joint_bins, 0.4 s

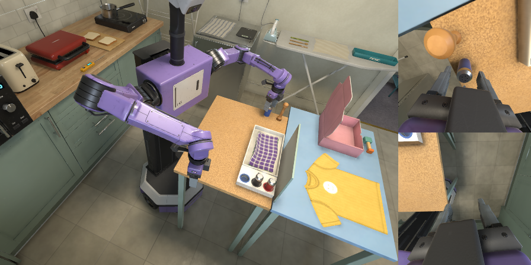R joints 160 42 20 117 -29 -78 28, 439 -271 182, 0 0 -100, 50 -87 0, 62. L joints 147 104 34 116 -61 -117 47, 388 455 70, 0 0 -100, -18 -98 0, 62. Torso joints 746. Base. Camera 702 -623 923, -41 53 -74, 73 68 8

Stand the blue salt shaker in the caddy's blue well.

128 128 128 128 128 128 128 168 127 127 121 126 120 139 122 169 128 128 128 128
